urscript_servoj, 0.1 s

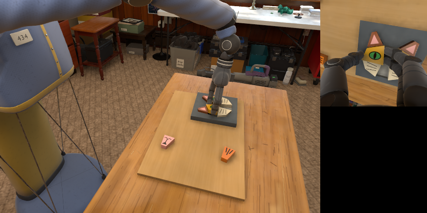R joints 105 -11 -124 66 -74 29 66, 822 171 829, -7 -18 -98, -13 98 -17, 53, tips 0 -38 176, 15 36 178, -15 38 178. Torso joints 608. Base. Camera 832 -646 1393, -24 78 -58, 96 29 0
servoj([1.8339, -0.1946, -2.1611, 1.1446, -1.2953, 0.5133, 1.1585])
rq_move(167)
set_thumb([0.000, -0.038, 0.176])
set_index([0.015, 0.036, 0.178])
set_middle([-0.015, 0.038, 0.178])
set_torso([0.608])
set_base([0.000, 0.000, 0.0000])

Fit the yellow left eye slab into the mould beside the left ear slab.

servoj([1.8303, -0.1939, -2.1620, 1.1445, -1.2934, 0.5098, 1.1587])
rq_move(191)
set_thumb([0.000, -0.029, 0.175])
set_index([0.015, 0.030, 0.177])
set_middle([-0.015, 0.030, 0.177])
set_base([0.000, 0.000, 0.0004])
